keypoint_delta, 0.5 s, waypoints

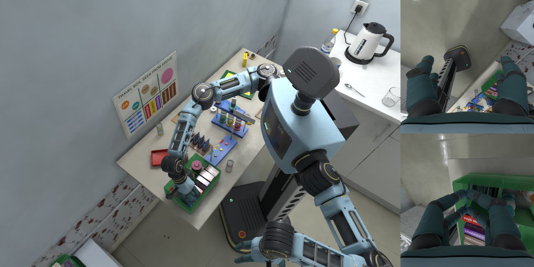R -22 1109 434, 32 92 -23, -71 40 58, 0, tips 19 -9 130, 19 7 131, -19 6 130, -19 -8 130. L 192 872 158, 0 100 1, -99 0 11, 112, tips 19 66 131, 19 -66 131, -19 -66 131, -19 66 131. Base. Camera 1190, 1 82 57, 100 -1 0

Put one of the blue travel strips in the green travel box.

R500500500504497497495502504t500497500i500504500m500504500r500497500 L500500501500501498500500498 B500500500
